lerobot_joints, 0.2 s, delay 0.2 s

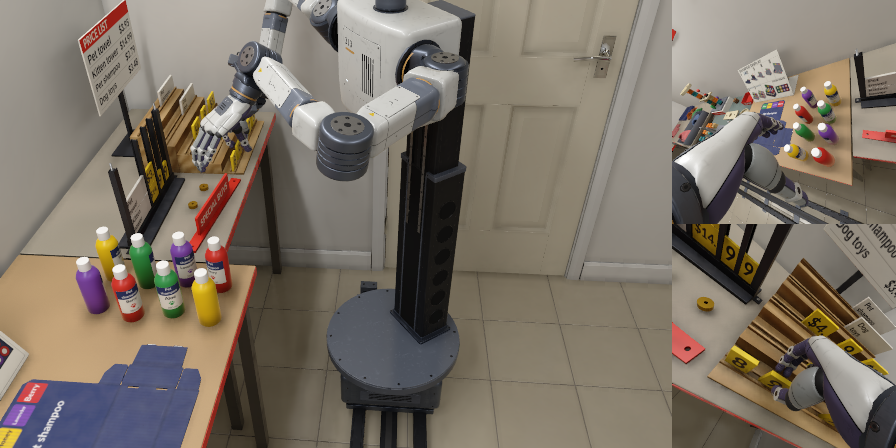R joints 51 100 -115 117 -9 -39 126, 270 -529 840, 0 1 -100, 81 -59 0, 20, tips 15 29 124, 23 64 126, 6 63 125, -10 40 66, -21 39 59. L joints 90 24 -81 116 57 -98 87, 502 12 1148, 0 0 -100, -100 0 0, 96, tips 15 12 123, 21 -106 124, 4 -106 125, -13 -107 122, -28 -104 102. Torso joints 792. Base. Camera 884 1160 1855, -40 -69 -61, -86 52 -2
{"right_j1.pos": 51.5, "right_j2.pos": 99.7, "right_j3.pos": -115.4, "right_j4.pos": 117.4, "right_j5.pos": -9.4, "right_j6.pos": -39.2, "right_j7.pos": 125.7, "right_grip.pos": 20, "right_thumb_x.pos": 14.9, "right_thumb_y.pos": 29.1, "right_thumb_z.pos": 124.5, "right_index_x.pos": 23.4, "right_index_y.pos": 63.9, "right_index_z.pos": 125.6, "right_middle_x.pos": 6.2, "right_middle_y.pos": 63.5, "right_middle_z.pos": 125.5, "right_ring_x.pos": -9.6, "right_ring_y.pos": 40.3, "right_ring_z.pos": 65.8, "right_little_x.pos": -21.5, "right_little_y.pos": 38.6, "right_little_z.pos": 59.4, "left_j1.pos": 89.8, "left_j2.pos": 23.8, "left_j3.pos": -80.7, "left_j4.pos": 115.6, "left_j5.pos": 56.5, "left_j6.pos": -98.0, "left_j7.pos": 86.6, "left_grip.pos": 100, "left_thumb_x.pos": 15.1, "left_thumb_y.pos": 12.0, "left_thumb_z.pos": 123.1, "left_index_x.pos": 21.1, "left_index_y.pos": -105.7, "left_index_z.pos": 124.2, "left_middle_x.pos": 4.0, "left_middle_y.pos": -106.2, "left_middle_z.pos": 125.3, "left_ring_x.pos": -12.5, "left_ring_y.pos": -106.9, "left_ring_z.pos": 121.6, "left_little_x.pos": -28.1, "left_little_y.pos": -104.4, "left_little_z.pos": 102.2, "t1.pos": 791.9, "forward.pos": 0.0, "left.pos": 0.0, "turn_left.pos": 0.0}

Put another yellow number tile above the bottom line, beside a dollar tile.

{"right_j1.pos": 51.3, "right_j2.pos": 98.8, "right_j3.pos": -116.0, "right_j4.pos": 116.7, "right_j5.pos": -10.2, "right_j6.pos": -39.5, "right_j7.pos": 126.9, "right_grip.pos": 4, "right_thumb_x.pos": 15.0, "right_thumb_y.pos": 36.7, "right_thumb_z.pos": 124.5, "right_index_x.pos": 23.5, "right_index_y.pos": 54.2, "right_index_z.pos": 125.7, "right_middle_x.pos": 6.2, "right_middle_y.pos": 55.5, "right_middle_z.pos": 125.5, "right_ring_x.pos": -10.4, "right_ring_y.pos": 40.3, "right_ring_z.pos": 65.7, "right_little_x.pos": -21.2, "right_little_y.pos": 39.3, "right_little_z.pos": 58.9, "left_j1.pos": 89.8, "left_j2.pos": 23.8, "left_j3.pos": -80.7, "left_j4.pos": 115.5, "left_j5.pos": 56.5, "left_j6.pos": -98.0, "left_j7.pos": 86.5, "left_grip.pos": 100, "left_thumb_x.pos": 15.1, "left_thumb_y.pos": 12.0, "left_thumb_z.pos": 123.1, "left_index_x.pos": 21.1, "left_index_y.pos": -105.7, "left_index_z.pos": 124.2, "left_middle_x.pos": 4.0, "left_middle_y.pos": -106.2, "left_middle_z.pos": 125.3, "left_ring_x.pos": -12.5, "left_ring_y.pos": -106.9, "left_ring_z.pos": 121.6, "left_little_x.pos": -28.1, "left_little_y.pos": -104.4, "left_little_z.pos": 102.2, "t1.pos": 791.9, "forward.pos": 0.1, "left.pos": 0.0, "turn_left.pos": 0.0}
